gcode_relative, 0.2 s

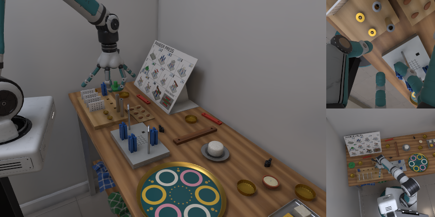R 385 292 1010, 1 -1 -100, 27 -96 1, 51, tips 0 -34 146, 113 -37 129, 19 27 146, -19 27 147, -110 -36 131. Base. Camera 340 -638 1416, 24 84 -49, 96 -26 3

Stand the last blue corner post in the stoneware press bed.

G91 G1 X-7.4 Y56.0 Z0.1 A0.0 B0.0 C0.0 S50.9
M100 (little) -1.0 -0.7 -0.8
